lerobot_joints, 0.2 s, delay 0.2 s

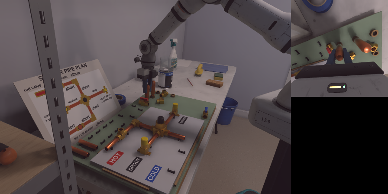R joints 68 55 81 0 44 6, 299 -587 112, 0 0 -100, -96 -28 0, 24. Torso joints 548. Base. Camera 832 246 509, -49 -77 -40, -85 52 3
{"j1.pos": 67.8, "j2.pos": 55.3, "j3.pos": 80.8, "j4.pos": -0.2, "j5.pos": 44.0, "j6.pos": 6.4, "grip.pos": 21, "t1.pos": 548.4, "forward.pos": 0.0, "left.pos": 0.0, "turn_left.pos": 0.0}

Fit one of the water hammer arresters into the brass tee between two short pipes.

{"j1.pos": 66.1, "j2.pos": 50.0, "j3.pos": 82.9, "j4.pos": -0.2, "j5.pos": 47.1, "j6.pos": 8.1, "grip.pos": 0, "t1.pos": 548.4, "forward.pos": 0.0, "left.pos": 0.0, "turn_left.pos": 0.0}
